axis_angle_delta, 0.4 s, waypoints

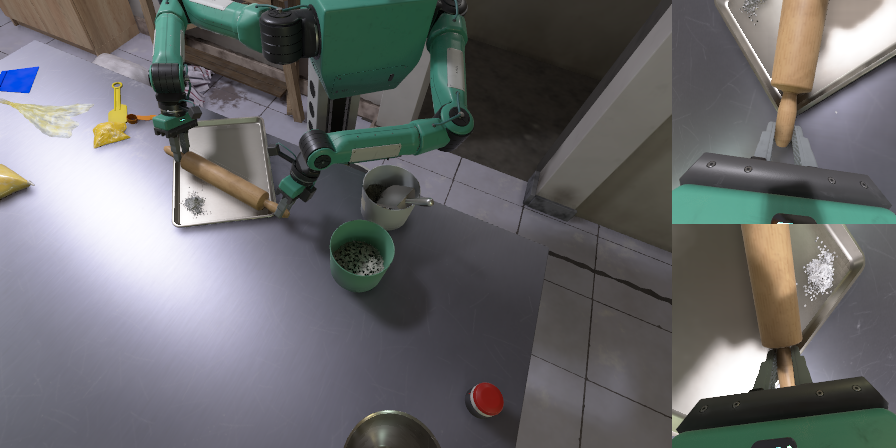R 191 -582 947, 36 -11 -93, 63 -71 33, 21. L 454 -364 948, 4 -43 -90, -58 72 -37, 25. Camera 1037 -502 1786, -50 25 -83, 34 94 8

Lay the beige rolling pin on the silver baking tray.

right position: 0.0 0.0 -0.2; rotation: 0.70 0.20 0.68 0.6; gripper: 4.2
left position: 0.0 -0.2 -0.1; rotation: -0.73 0.20 0.66 0.4; gripper: 4.2
